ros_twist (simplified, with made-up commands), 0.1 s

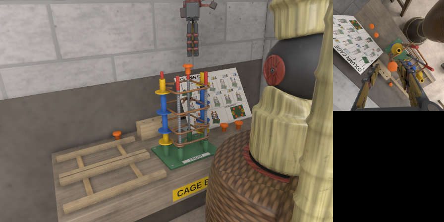R 478 -358 418, 1 0 -100, -48 88 -1, 55. Base. Camera -25 481 518, 58 -74 -35, -80 -60 -5

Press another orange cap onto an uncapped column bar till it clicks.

twist: {linear: {x: -0.086, y: -0.207, z: -0.183}, angular: {x: -0.01, y: -0.03, z: -0.83}}
gripper: {position: 0.055}
cmd_vel: {linear: {x: 0.000, y: 0.000}, angular: {z: 0.00}}
